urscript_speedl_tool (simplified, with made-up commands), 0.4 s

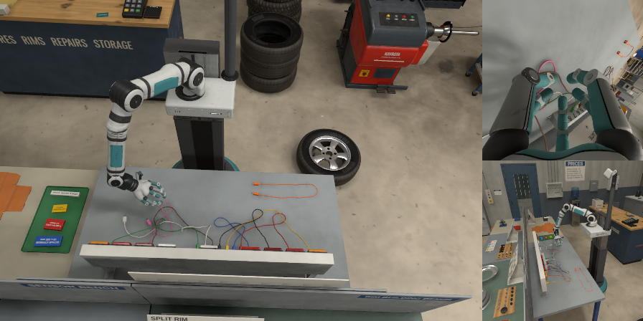R -349 1457 717, 65 76 -1, 60 -53 -60, 35, tips 0 -26 146, 24 -8 147, 15 21 147, -15 21 147, -25 -8 147. Base. Camera 2393, 3 84 54, 100 -4 0

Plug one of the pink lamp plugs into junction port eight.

speedl(in_tool([-0.010, -0.052, -0.006, 0.21, 0.14, -0.29]), a=5)
rq_move(198)
set_thumb([0.000, 0.000, 0.000])
set_index([0.000, 0.000, 0.000])
set_middle([0.000, 0.000, 0.000])
set_ring([0.000, 0.000, 0.000])
set_little([0.000, 0.000, 0.000])
set_base([0.000, 0.000, 0.000])
